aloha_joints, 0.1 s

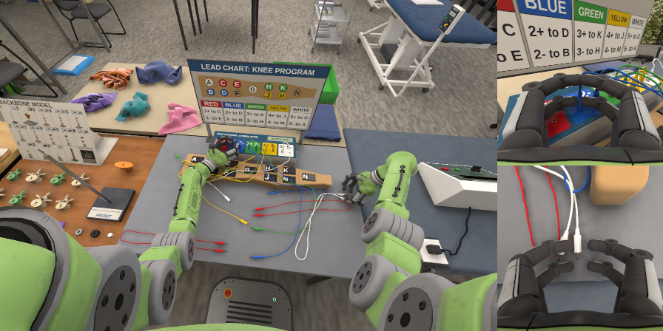R joints 29 25 28 32 56 -116 9, 542 -370 766, 1 34 -94, 100 -1 0, 19, tips 19 -18 130, 18 17 130, -18 17 130, -18 -17 131. L joints 10 7 15 54 119 -49 -9, 699 142 874, 87 -50 0, -50 -87 0, 0, tips 18 6 131, 18 -4 131, -18 -10 130, -18 10 129. Torso joints 707. Base. Camera 106 7 1543, 57 6 -82, 11 -99 0
[0.176, 0.124, 0.267, 0.934, 2.082, -0.858, -0.153, 0.00, 0.018, 0.006, 0.131, 0.018, -0.004, 0.131, -0.018, -0.010, 0.130, -0.018, 0.010, 0.129, 0.515, 0.429, 0.492, 0.560, 0.983, -2.022, 0.162, 0.15, 0.019, -0.018, 0.130, 0.018, 0.017, 0.130, -0.018, 0.017, 0.130, -0.018, -0.017, 0.131, 0.707, 0.000, 0.000, 0.000]

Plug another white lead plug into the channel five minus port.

[0.175, 0.124, 0.267, 0.934, 2.082, -0.857, -0.152, 0.00, 0.018, -0.012, 0.116, 0.018, 0.024, 0.107, -0.018, 0.017, 0.109, -0.018, -0.017, 0.109, 0.489, 0.375, 0.533, 0.588, 0.989, -2.028, 0.194, 0.15, 0.019, -0.018, 0.130, 0.018, 0.018, 0.130, -0.018, 0.018, 0.130, -0.018, -0.017, 0.131, 0.707, 0.000, 0.000, 0.000]
